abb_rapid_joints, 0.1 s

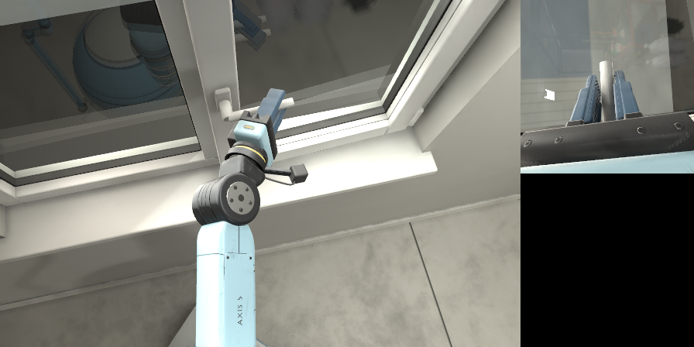R joints -63 -19 -30 101 -62 29 -51, 706 157 1517, 96 17 -22, -16 -29 -94, 21. Camera 363 -25 2221, 28 18 -94, 54 -84 0
MoveAbsJ [-63.5,-18.7,-30.0,100.8,-62.2,29.5,-50.7], vmax, fine, tool0;
g_MoveTo 21.4;

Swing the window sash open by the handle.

MoveAbsJ [-71.4,-27.9,-34.9,102.7,-56.0,29.7,-62.4], vmax, fine, tool0;
g_MoveTo 0.0;
